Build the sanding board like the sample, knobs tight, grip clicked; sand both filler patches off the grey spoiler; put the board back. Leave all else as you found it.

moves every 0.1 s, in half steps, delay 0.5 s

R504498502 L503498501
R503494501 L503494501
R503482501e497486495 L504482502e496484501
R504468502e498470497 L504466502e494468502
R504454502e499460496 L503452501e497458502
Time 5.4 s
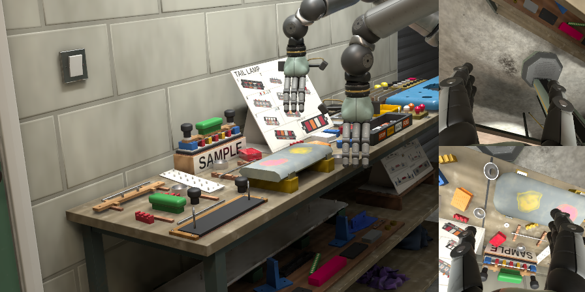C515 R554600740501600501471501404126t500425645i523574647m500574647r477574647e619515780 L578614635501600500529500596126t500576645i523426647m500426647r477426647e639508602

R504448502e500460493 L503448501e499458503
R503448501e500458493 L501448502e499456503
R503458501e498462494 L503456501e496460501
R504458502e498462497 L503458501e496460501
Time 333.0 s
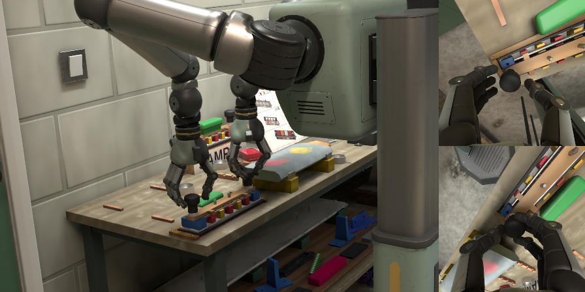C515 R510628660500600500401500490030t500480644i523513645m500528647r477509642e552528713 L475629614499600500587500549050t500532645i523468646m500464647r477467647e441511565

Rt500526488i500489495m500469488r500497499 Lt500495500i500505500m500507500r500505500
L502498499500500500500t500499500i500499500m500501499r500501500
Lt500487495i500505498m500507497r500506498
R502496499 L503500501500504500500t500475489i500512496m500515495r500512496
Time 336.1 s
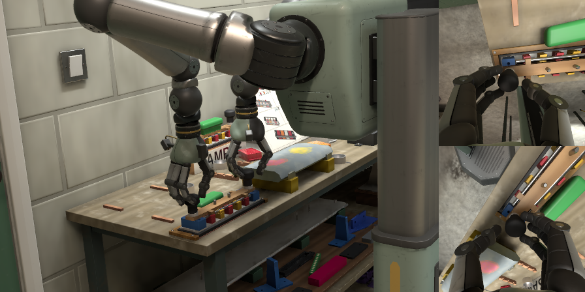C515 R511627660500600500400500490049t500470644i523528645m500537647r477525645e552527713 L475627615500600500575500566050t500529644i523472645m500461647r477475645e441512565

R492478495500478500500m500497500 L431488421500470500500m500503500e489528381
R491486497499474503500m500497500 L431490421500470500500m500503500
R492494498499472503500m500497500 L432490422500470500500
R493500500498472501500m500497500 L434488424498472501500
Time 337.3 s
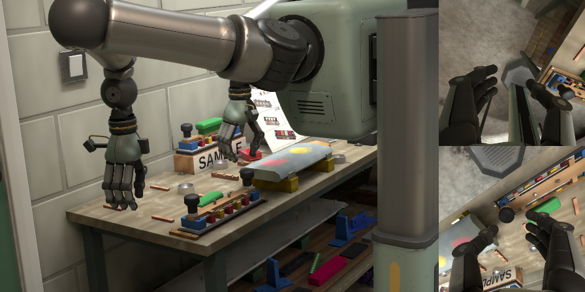C515 R506616659498600499412498452048t500467645i523532647m500532647r477532647e553514710 L441615577501600501534499594050t500534645i523467647m500466647r477467647e444517507

R492506498499470503500
R493506500498472501500
R493506500498472501500
R492506498498470501500
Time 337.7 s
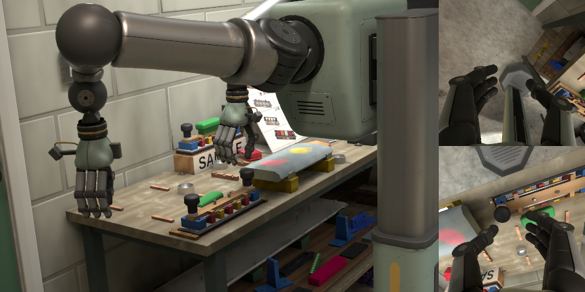C515 R504617658497600497425496434048t500467645i523532647m500532647r477532647e552515710 L429613563501600501516499599050t500534645i523467647m500466647r477467647e449522495

R492506498498470501500
R492506498498472501500
R492506498498472501500
R493504500498472501500
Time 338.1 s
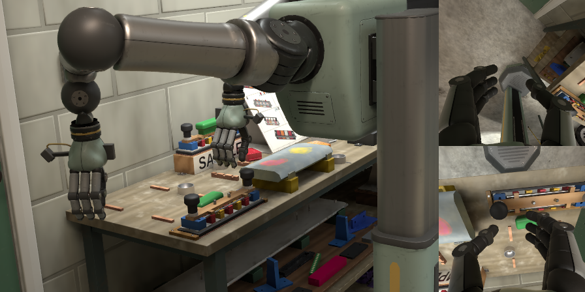C515 R501619658497600495443494418048t500467645i523532647m500532647r477532647e550516710 L427613561501600500514500599050t500534645i523467647m500466647r477467647e450522494

R493504500498470501500
R490506499498470501500
R490506499498470501500
R492506498498472501500
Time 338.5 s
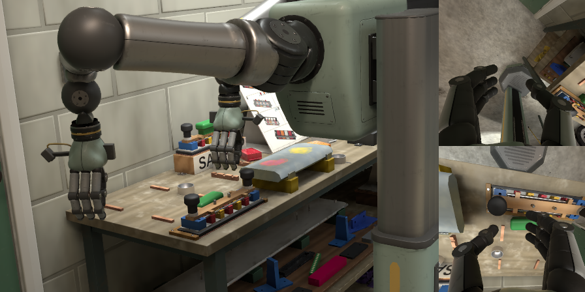C515 R499620658498600493460493409048t500467645i523532647m500532647r477532647e549517709 L427613561501600500514500599050t500534645i523467647m500466647r477467647e450522494

R492506498498472501500
R492506498498470501500
R493506500498470501500
R493506500497470499500
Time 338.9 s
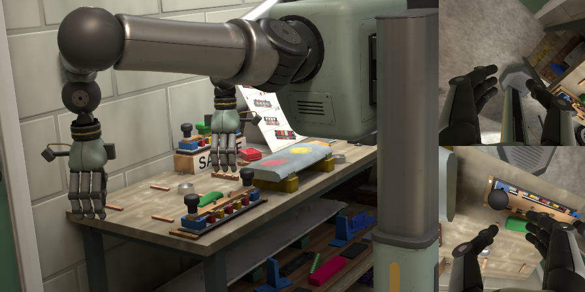C515 R496622657499600491484491402048t500467645i523532647m500532647r477532647e547518708 L427613561500600500514500599050t500534645i523467647m500466647r477467647e450522494

R490506499497472499500
R491506497497472499500e480496484
R492506498498472501500
R492504498498470501500
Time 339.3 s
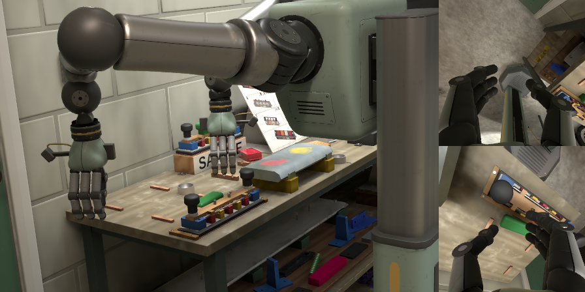C515 R494623657501599490503490401048t500467645i523532647m500532647r477532647e545518707 L427613561500600500514500599050t500534645i523467647m500466647r477467647e450522494

R490504499497470499500
R491506501499472498500
R493506500500472500500
R492506498500470500500
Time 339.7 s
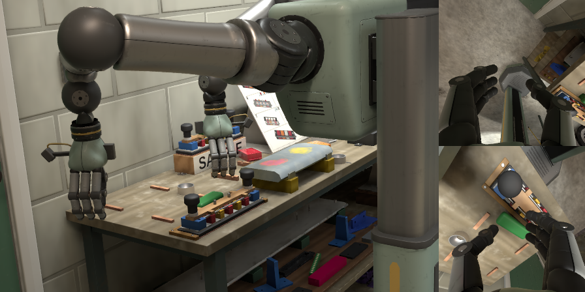C515 R491625657504599488525488404048t500467645i523532647m500532647r477532647e542518705 L427613561500600500514500599050t500534645i523467647m500466647r477467647e450522494

R491506497497470499500
R492506498497472499500
R493506500499472498500
R491506501499472498500
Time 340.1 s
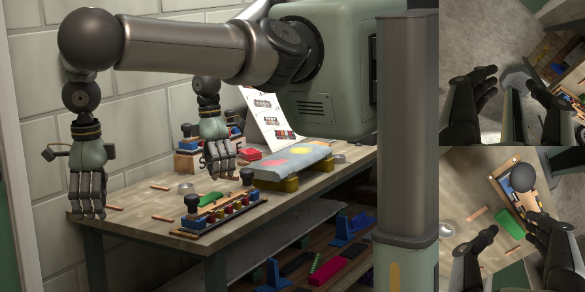C515 R489626656507599488545486412048t500467645i523532647m500532647r477532647e539518702 L427613561500600500514500599050t500534645i523467647m500466647r477467647e450523494

R492504498499472498500e476494475
R493504497500474500500
R493504497500478500500
R497502499500484500500
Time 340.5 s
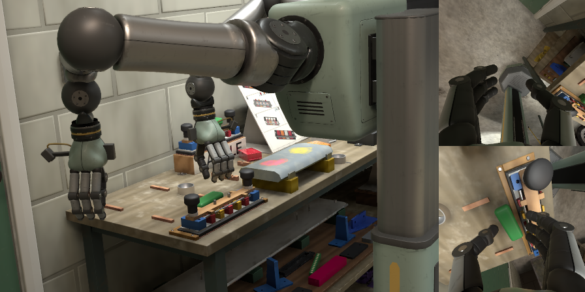C515 R486628656511599488565484426048t500467645i523532647m500532647r477532647e534517698 L427613561500600500514500599050t500534645i523467647m500466647r477467647e450522494

R498502501500490500500
hold
hold
hold
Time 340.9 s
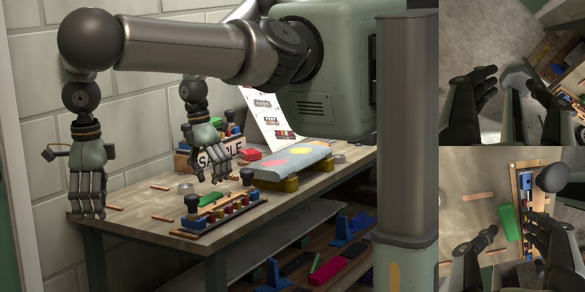C515 R484630656514599490578483440048t500467645i523532647m500532647r477532647e530516694 L427613561501600500514500599050t500534645i523467647m500466647r477467647e450523494

hold
hold
R506498501
L506496501
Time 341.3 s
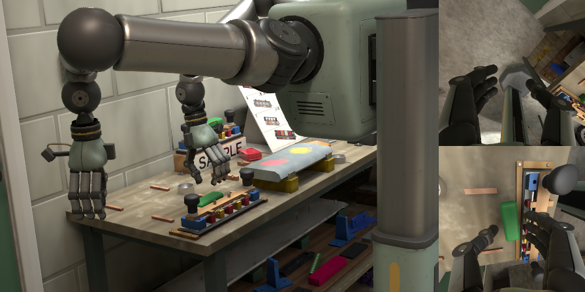C515 R483630656515598491582483445048t500467645i523532647m500532647r477532647e529516693 L427613561500600500514500599050t500534645i523467647m500466647r477467647e450523494

hold
hold
hold
hold
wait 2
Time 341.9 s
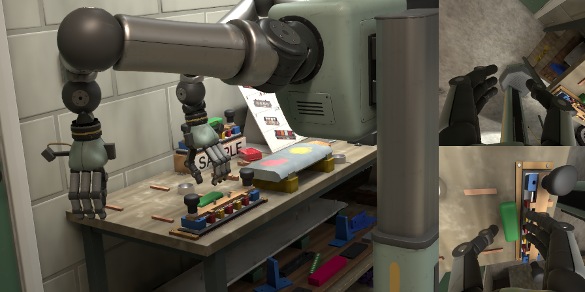C515 R484630656515598491582483445048t500467645i523532647m500532647r477532647e529516693 L427613561501600500514500599050t500534645i523467647m500466647r477467647e450522494

R502518496497496499500t500501500i500499500m500499500r500499500 L503498501
R500538493496494498500t500506499i500496499m500497499r500497499
R501546494t500501500i500499500m500499500r500499500
R501542497500498500500t500507498i500496499m500496499r500496499
R503536498500498500500t500500501i500499500m500499500r500499500
R504526499t500503500i500496500m500496500r500496500
R504514499t500503501i500496501m500496501r500496501
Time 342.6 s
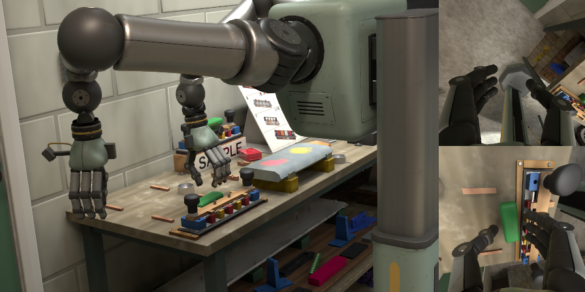C515 R483634655516598490583481448046t500468645i523531647m500531647r477531647e527519692 L427613561500600500514500599050t500534645i523467647m500466647r477467647e450522494

Ri500496500
Rt500501500i500499500m500499500r500499500
Rt500513496i500494498m500494498r500494498
Rt500525490i500487496m500488496r500487496
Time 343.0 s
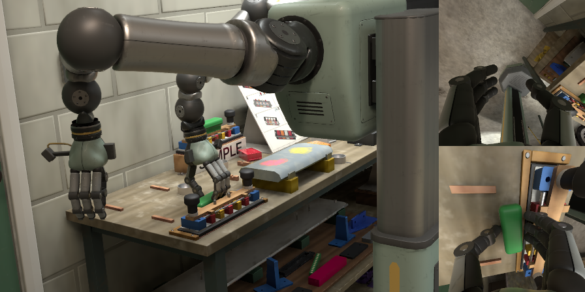C515 R483642654517598490584480449041t500471644i523529646m500529646r477529646e525525691 L427613561501600500514500599050t500534645i523467647m500466647r477467647e450522494

Rt500531487i500484495m500484495r500484495
hold
R503498501i500483495m500484495r500483495
R503494501
R503476501
R503456501
R505442497e509460499
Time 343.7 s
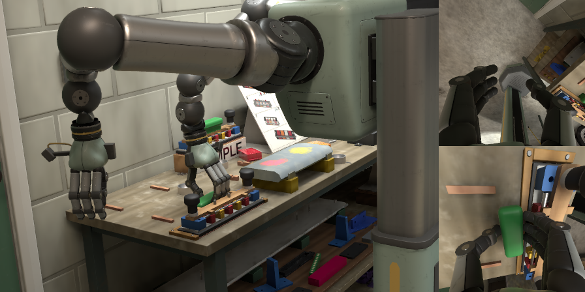C515 R483643654517598490584481449034t500474644i523526646m500526646r477526646e525526691 L427613561501600500514500599050t500534645i523467647m500466647r477467647e450522494

R510440489e511456498
R524444467500502500500
R540452448500506500500
R552462433500508500500
R556472425497508499500
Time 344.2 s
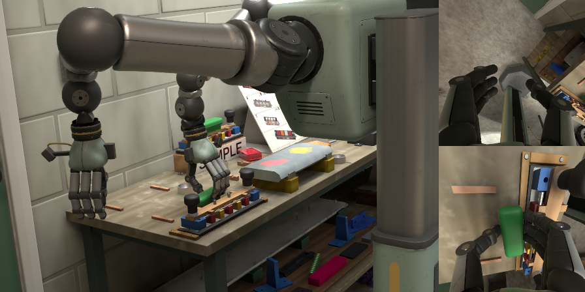C515 R483638655516598490584481448034t500474644i523526646m500526646r477526646e526523692 L427613561501600500514500599050t500534645i523467647m500466647r477467647e450522494

R550480434499508498500
R540488448500506500500
R530496459500504500500e492498491
R522502471
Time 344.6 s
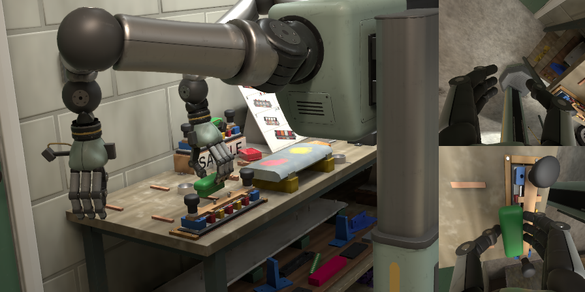C515 R488627648516598490583481447034t500474644i523526646m500526646r477526646e529514692 L427613561501600500514500599050t500534645i523467647m500466647r477467647e450522494

R515508483
R509514492497502499500
hold
R504502502500500500500
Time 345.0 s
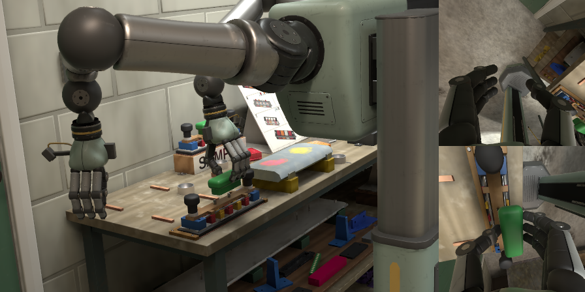C515 R498622634515598489579481442034t500474644i523526646m500526646r477526646e529513692 L427613561500600500514500599050t500534645i523467647m500466647r477467647e450522494

hold
hold
hold
hold
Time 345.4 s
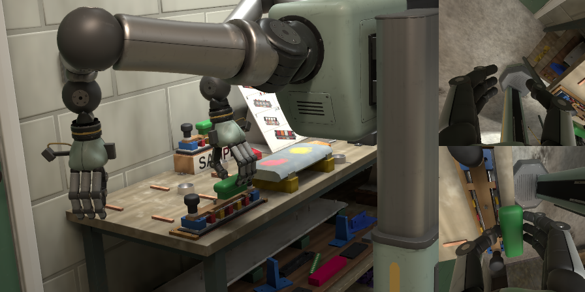C515 R501624630516598488579481441034t500474644i523526646m500526646r477526646e528515691 L427613561501600500514500599050t500534645i523467647m500466647r477467647e450522494

L503498501
hold
hold
R493502512
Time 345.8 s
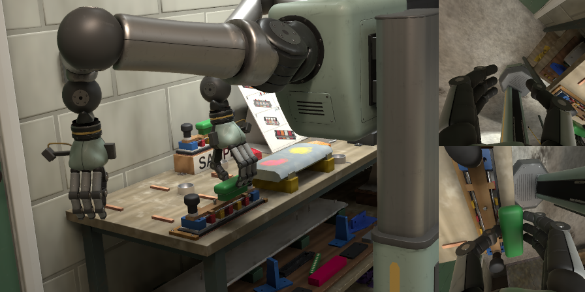C515 R501625630516598488579480441034t500474644i523526646m500526646r477526646e528515691 L427613561500600500514500599050t500534645i523467647m500466647r477467647e450522494

R483506525
R476510537
R477510539499502503500
R480506532
R486504523
R493502512
hold
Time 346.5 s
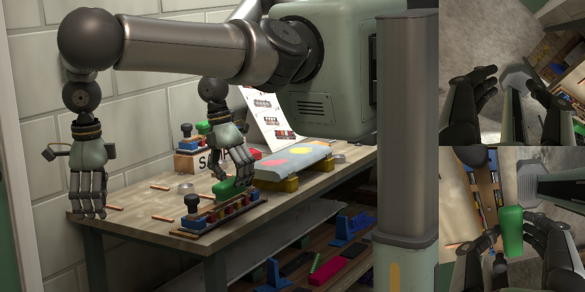C515 R498626633516598488579480441034t500474644i523526646m500526646r477526646e528516692 L427613561500600500514500599050t500534645i523467647m500466647r477467647e450522494

hold
R504498499
Rt500527489i500485496m500485496r500484496
R506500501t500523492i500487497m500487497r500487497
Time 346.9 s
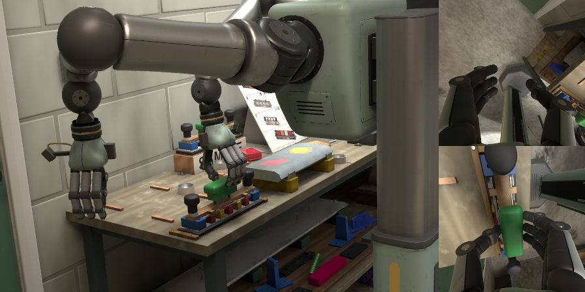C515 R494627639515598488578481441034t500474644i523526646m500526646r477526646e529517693 L427613561501600500514500599050t500534645i523467647m500466647r477467647e450522494

R506504501498498501500t500521493i500488497m500489497r500488497
R504508499t500519494i500489498m500490498r500489497
R503508501t500517495i500490498r500490498
R503508501t500516495i500491498m500491498r500491498
R503506501m500492498
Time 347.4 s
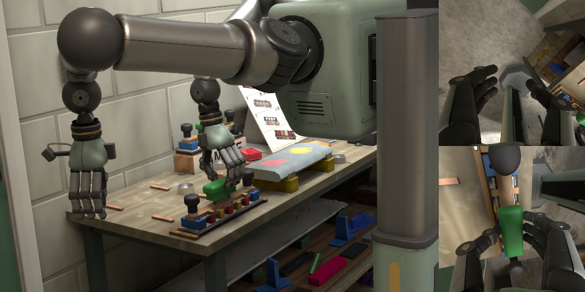C515 R494627640515598488578481441034t500474644i523526646m500526646r477526646e529517693 L427613561500600500514500599050t500534645i523467647m500466647r477467647e450522494

R503506501t500515496i500492498r500492498
R503506501t500514496m500493498
Ri500493498
R503500501t500513496r500493498
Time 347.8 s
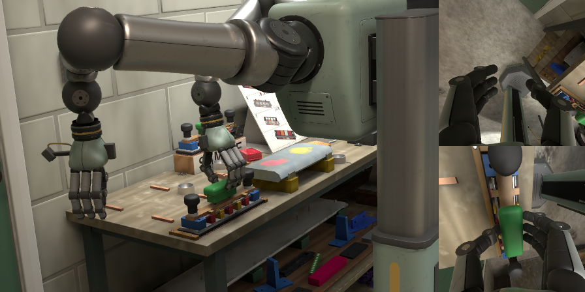C515 R494629640515598487579481441035t500473644i523526646m500526646r477526646e529518694 L427613561500600500514500599050t500534645i523467647m500466647r477467647e450522494

hold
hold
R503502501t500522492i500488497m500488497r500488497
R503506501t500532486i500482495m500483495r500482495
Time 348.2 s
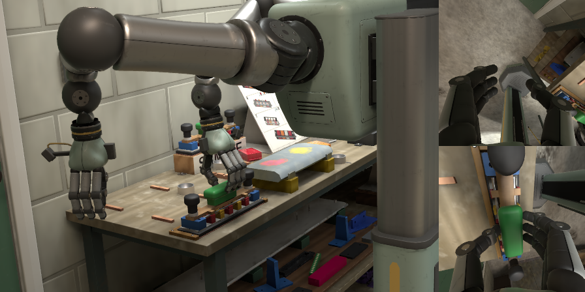C515 R494631640514598487579481442035t500473644i523526646m500526646r477526646e529519694 L427613561501600500514500599050t500534645i523467647m500466647r477467647e450522494

R503508501t500532485m500482495r500481494
R503512501i500481495
R504514499m500481495e493506493
R504516499t500531486
R504520499
R504524499
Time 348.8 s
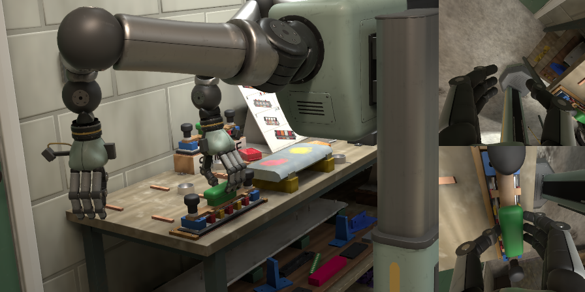C515 R494631640514598488579481441034t500474644i523526646m500526646r477526646e529519694 L427613561500600500514500599050t500534645i523467647m500466647r477467647e450522494

R504526499
R504528499
R504532499
R503500501
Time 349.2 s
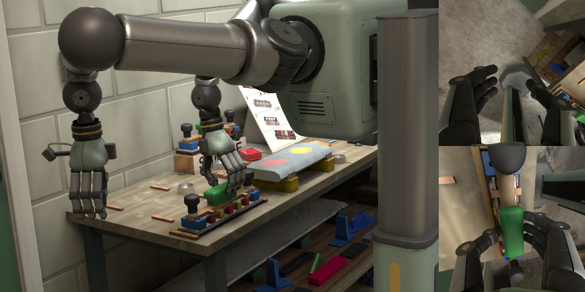C515 R494631640514598487579481441034t500475643i523526646m500527646r477527646e529519693 L427613561500600500514500599050t500534645i523467647m500466647r477467647e450522494

hold
hold
R504502499
hold
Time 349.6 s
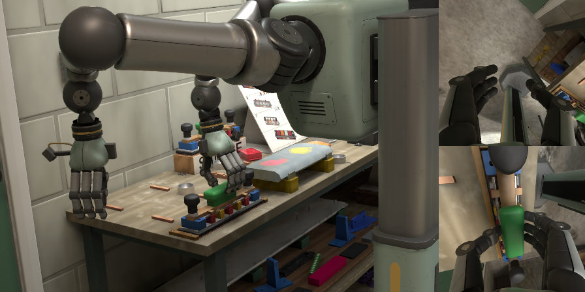C515 R493632640514598487579481441034t500476643i523527646m500527646r477527646e528519693 L428613561500600500514500599050t500534645i523467647m500466647r477467647e450522494

hold
R504480499
R507458500
R509438506t500532485i500482495m500482495r500482495
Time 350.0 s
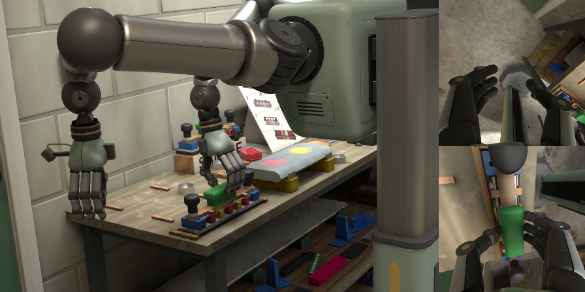C515 R494631640515598487579480442034t500475643i523527646m500527646r477527646e528519693 L427613561501600500514500599050t500534645i523467647m500466647r477467647e450523494

R514430515
R521428529
R529438541
R538454554e556468530
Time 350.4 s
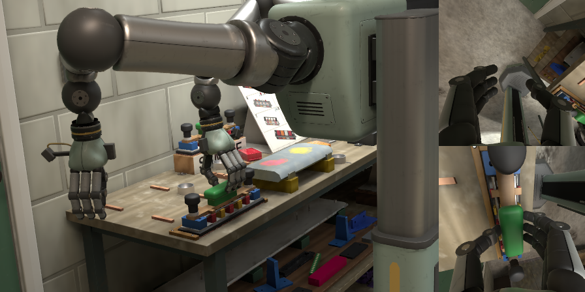C515 R494630640515598488579481441034t500474644i523526646m500526646r477526646e529518693 L427613561501600500514500599050t500534645i523467647m500466647r477467647e450523494

R546466563e562474533
R553474573500502500500e571482539
R559482579e577490541
R563486585e585492538
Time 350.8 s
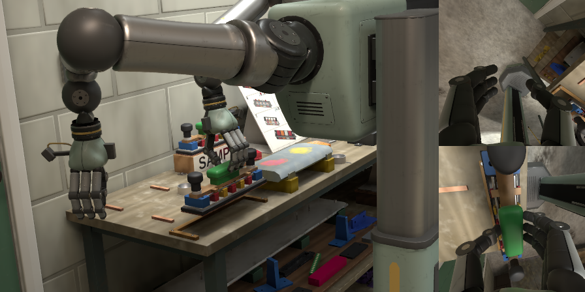C515 R497616644514598488579481441034t500474644i523526646m500526647r477526647e535510697 L427613561501600500514500599050t500534645i523467647m500466647r477467647e450523494

R564488587e587496534
R562488588e586498530
R561488586e586514530
R562488588e591526529
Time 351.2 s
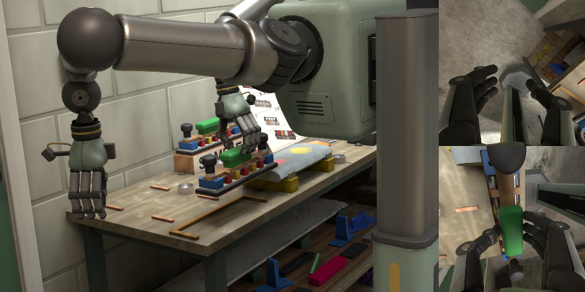C515 R507611659515598488578481441034t500474644i523526646m500526647r477526647e549505705 L427613561501600500514500599050t500534645i523467647m500466647r477467647e450522494

R562490588e585522521
R562490588e580514512
R562488588e574512507
R558492581e566510502
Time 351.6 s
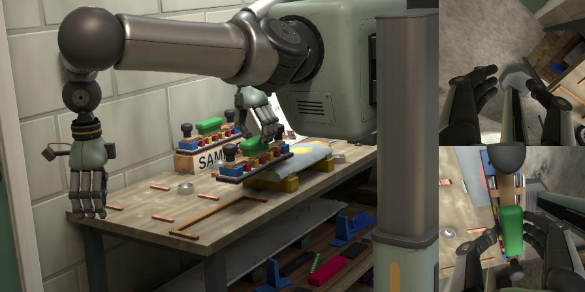C515 R520610678515598487578481441034t500474644i523526646m500526647r477526647e569504713 L427612561501600500514500599050t500534645i523467647m500466647r477467647e450522494

R552496576e553512501
R542502561502502499500e534516501
R531508544e523514502
R519516526e508510502
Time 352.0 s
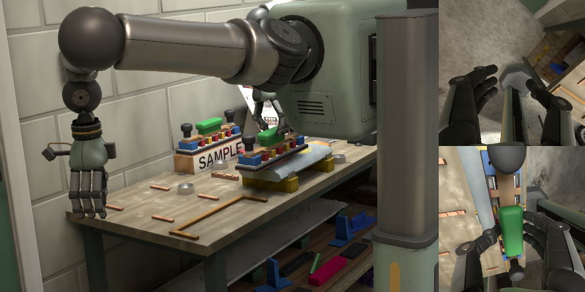C515 R533609697515598487578480441034t500474644i523526646m500526647r477526647e588509718 L427613562501600500514500599050t500534645i523467647m500466647r477467647e450522494

R508516509e497506502
R503508501e494502502
Re496498501
hold
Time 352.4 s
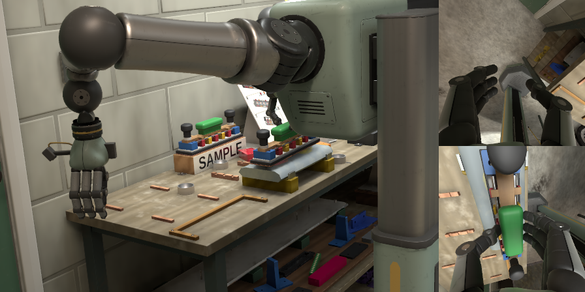C515 R544610714515598487577480440034t500474644i523526646m500526647r477526647e602513719 L427613562500600500514500599050t500534645i523467647m500466647r477467647e450523494

hold
hold
R502500499
R500504500
